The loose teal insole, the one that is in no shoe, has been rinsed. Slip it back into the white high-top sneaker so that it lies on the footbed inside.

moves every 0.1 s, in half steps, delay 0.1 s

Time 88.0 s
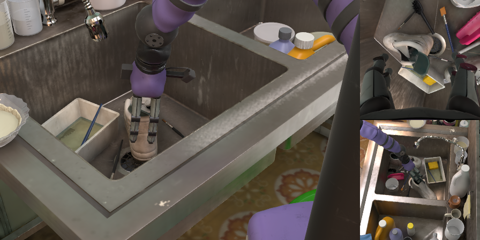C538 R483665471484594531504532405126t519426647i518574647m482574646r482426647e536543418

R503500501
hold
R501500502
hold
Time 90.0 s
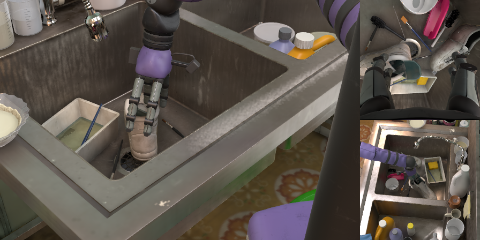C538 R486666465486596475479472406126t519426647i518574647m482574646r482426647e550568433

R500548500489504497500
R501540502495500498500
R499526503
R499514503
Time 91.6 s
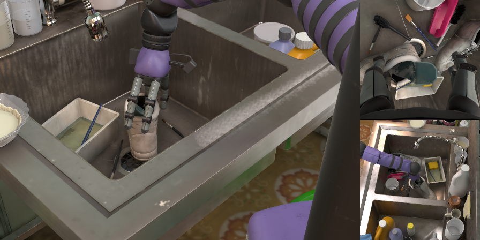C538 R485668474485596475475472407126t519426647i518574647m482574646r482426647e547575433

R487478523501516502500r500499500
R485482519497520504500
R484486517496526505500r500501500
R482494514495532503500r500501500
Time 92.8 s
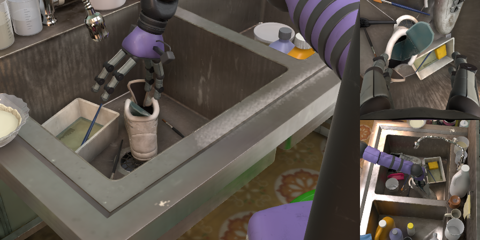C538 R474662484464592482425460447126t519426647i518574647m482574646r482426647e545577433

R481496512495532503500
R483494511493532504500
R484494513493534504500
R484494513495534503500
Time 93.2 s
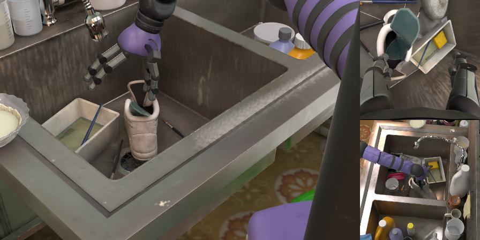C538 R470661487458590488415456470126t519426647i518574647m482574646r482426647e544576433

R487496509496528502500
R488496504496520502500
hold
R502500504
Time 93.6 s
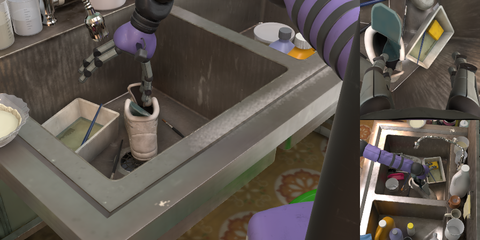C538 R467660488456589492412455485126t519426647i518574647m482574646r482426647e543575432

R502498504
R502498504501500502500
hold
R502500499500500500500
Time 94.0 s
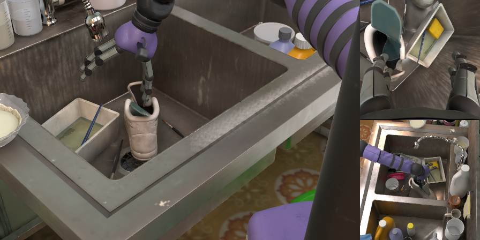C538 R467660489455589492412454485126t519426647i518574647m482574646r482426647e544575433

R499500498
R497512499500506500500
R494536501497518499500
R492554497495524498500
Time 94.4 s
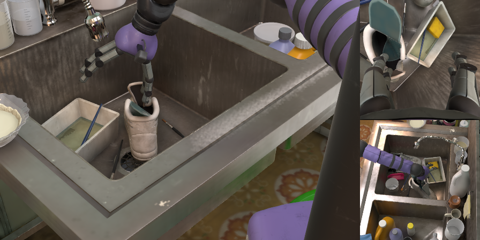C538 R467664489455589494411455491126t519426647i518574647m482574646r482426647e543577433

R494560489495522498500
R499560485494518501500
R502562483494516501500
R503552485496512500500
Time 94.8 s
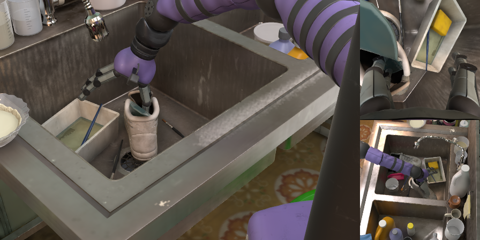C538 R466678487455589497411455507126t519426647i518574647m482574646r482426647e543582433

R501534488
R501524497
R499518498
R496514502501504502500
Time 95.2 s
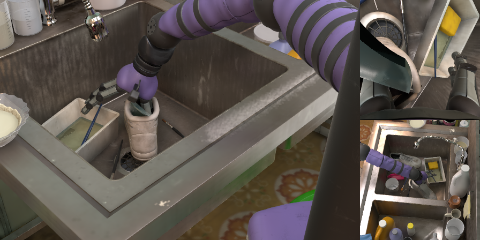C538 R467684485454589497411455510126t519426647i518574647m482574646r482426647e542586433

R496508514505514504500
R498502522506520506500
R497498524506522508500
R497498524506522511500
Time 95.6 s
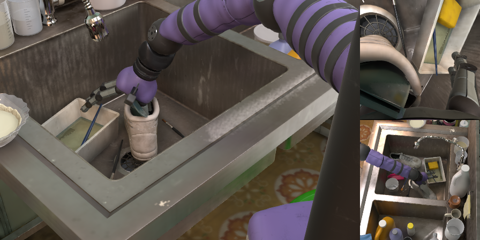C538 R466685489451587507415451520126t519426647i518574647m482574646r482425646e543585433

R500498525506522511500
R502500521505518509500r500502501
R500504513505508504500r500503501
R501504506r500504501
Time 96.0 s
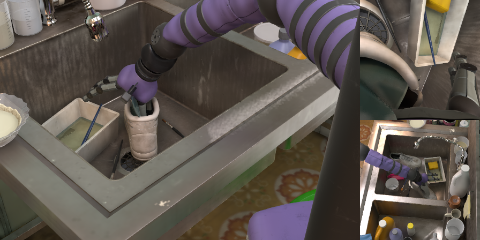C538 R466684493449584516421446530126t519426646i518574647m482574646r482424646e544584433

Rr500504501
Rr500504502
Rr500504502
R499502503501498502500r500505502
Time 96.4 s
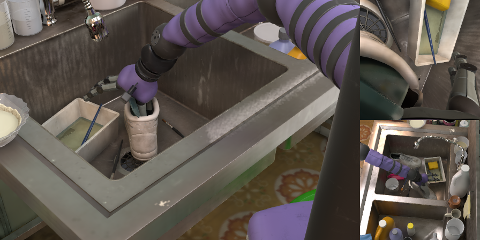C538 R466684493449584516421446530126t519426646i518574647m482574646r482424646e544583433

Rr500505502
hold
hold
hold
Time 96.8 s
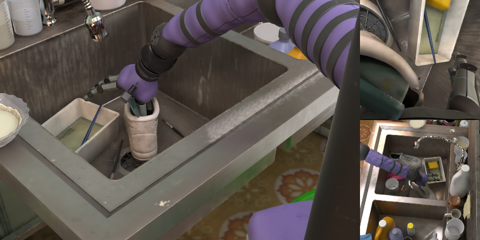C538 R466684494449585516421447530126t519426646i518574647m482574646r482426646e544583433

Rr500504502
R497504499502496504500
R495504496504486503500
R496504497508476503500r500505502
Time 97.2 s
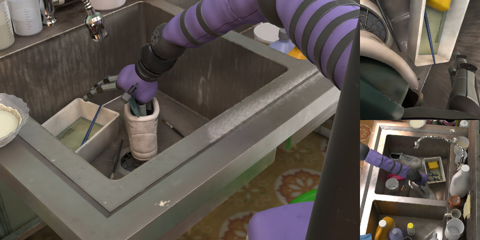C538 R465684493448584515420446525126t519426646i518574647m482574646r482425646e544584433

R498504496508470503500
R499504494505468502500t499500501r500505502
R497504495506468503500r500505502
R496502493508468503500t499500500
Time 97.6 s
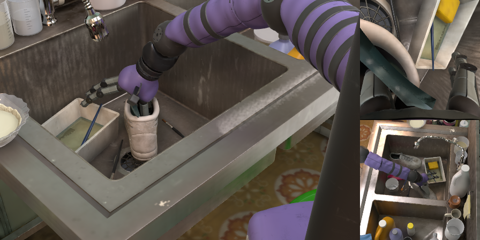C538 R465684492446584507416446505126t518426647i518574647m482574646r482427647e546589434

R497502490507466501500t500500499r500503501
R497504490507468501500
R503504496509476500500r500497499
R505504504512482496500
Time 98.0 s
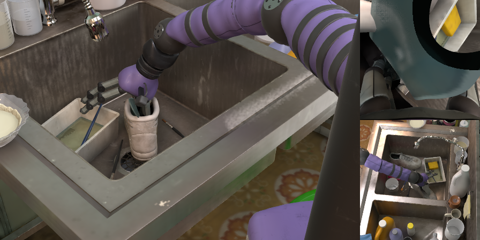C538 R465684490446584501417447484126t519428647i518574647m482574646r482430648e546592434

R506504506512484496500
R507504505512486496500t500497499r500498499
R511504508512486493500
R509504509512486493500t500496499
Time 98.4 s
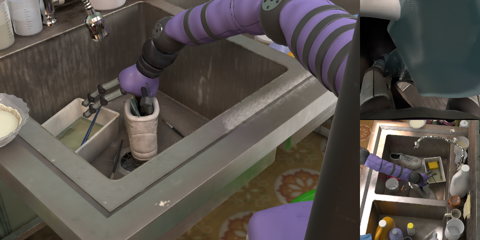C538 R466685491450586502417452471126t519428647i518574647m482574646r482428648e545592434

R507500505507492496500t499496499r500498499
R504494503t499496499r500498499
R502484499r500498499
R502478499r500498499
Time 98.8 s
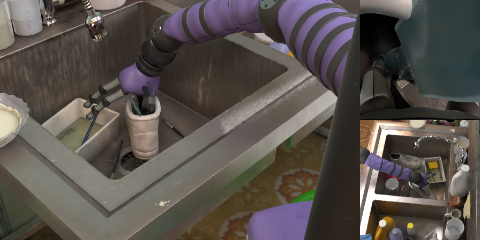C538 R467684492451587503417455467126t518424646i518574647m482574646r482427647e545590434

R502484499r500498499
Rt500501500
hold
Rt500501500
hold
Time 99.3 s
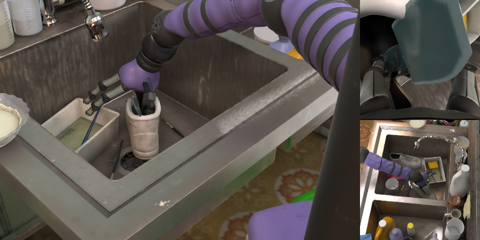C538 R467682492451587503417455467126t518425646i518574647m482574646r482425646e546588434

hold
R498486492499494498500t500501500
R493472483496488497500t500501500r500501500
R492466480495486498500
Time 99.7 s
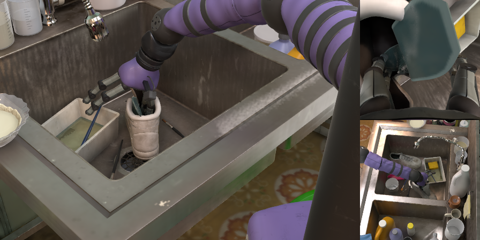C538 R467679490452588500418455464126t518426646i518574647m482574646r482425646e546586434

R490468481494486497500
R490468481495484496500
R490472481496486497500
R494492489494498501500
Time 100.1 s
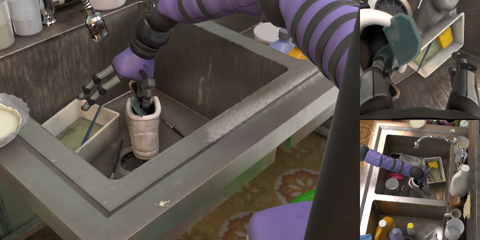C538 R465672486454589492421456457126t518426646i518574647m482574646r482425646e544583433

R501512497491508505500r500501501
R504524500490514507500r500502502
R504524500490514507500r500503502
R505522502490514507500r500502501
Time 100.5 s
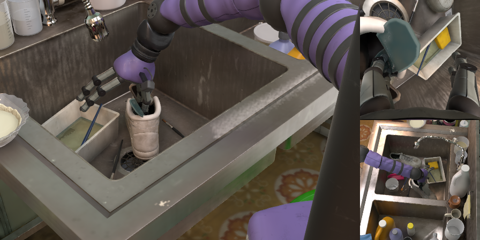C538 R465676485450586490420450467126t518426646i518574647m482574646r482426647e546587434

R508522503490514507500r500501500
R508522503490514507500
R505522502489514506500
R505522502489512506500
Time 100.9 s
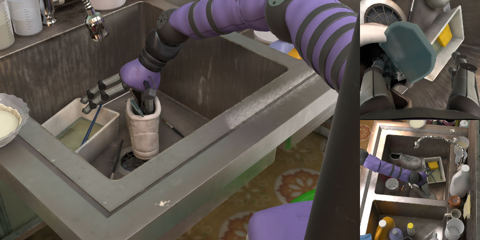C538 R466681486444582489420444480126t518426646i518574647m482574646r482427647e548593435

R506522503489514506500
R504516500489518497500r500499499
R500508496488522490500
R498508492486524487500
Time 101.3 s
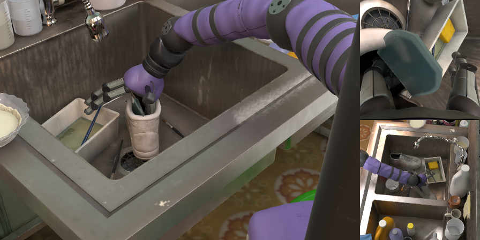C538 R467684486444583491417444495126t518426646i518574647m482574646r482430647e548594434

R500508491486524487500r500495498
R501510493486524487500r500494498
R502510495489526488500r500493498
R499506503501526497500r500491497
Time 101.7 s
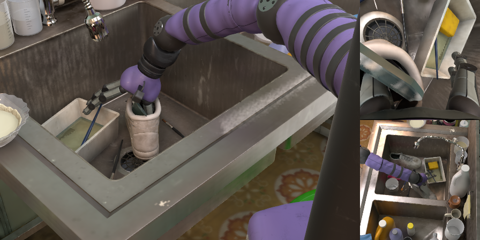C538 R467685486452587494413453515126t518426646i518574647m482574646r482431648e543590433

R498500510515522508500r500490497
R502496508519512506500r500490497
R504496507521502500500r500491497
R497494499521496498500t500500501
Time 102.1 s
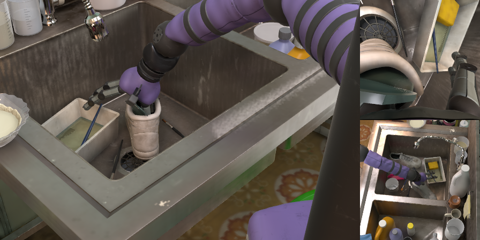C538 R467684488450586509416449518126t518426646i518574647m482574646r482424647e546582434

R498492501520496496500
R500492504512498498500r500502500
R504496503t501501500r500505501
Rt500501500r500505502
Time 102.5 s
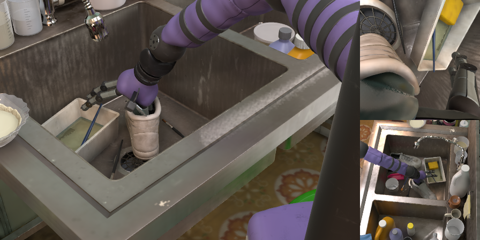C538 R467683488451586517415449511126t518426647i518574647m482574646r482423645e545578433

Rr500503501
Rr500502501
hold
hold
hold
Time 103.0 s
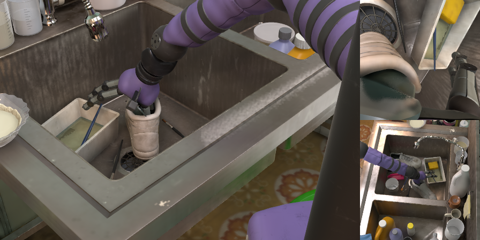C538 R467683489451586517415449511126t518426647i518574647m482574646r482426647e545578433

R495500496
R494500494
hold
hold
R497500499499492503500
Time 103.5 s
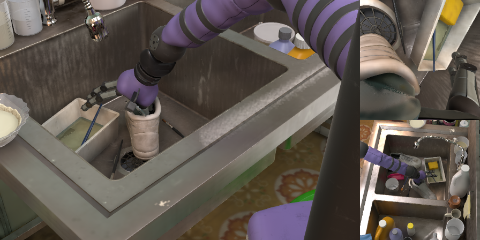C538 R466683488451586516415449511126t518426647i518574647m482574646r482426647e545577433

R495502496497484504500
R495504496497480504500
R493504495497480504500r500499500
R498500496508482503500
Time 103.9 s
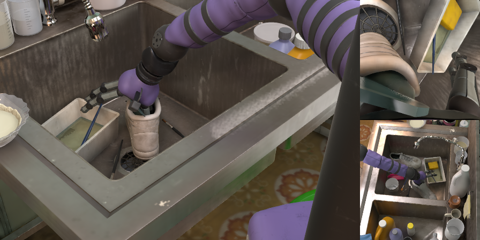C538 R466684487448585509415447502126t518426647i518574647m482574646r482426647e548584434

R503496496520484499500
R505496497524486499500
R506496499523488497500r500501500
R504494503524490494500
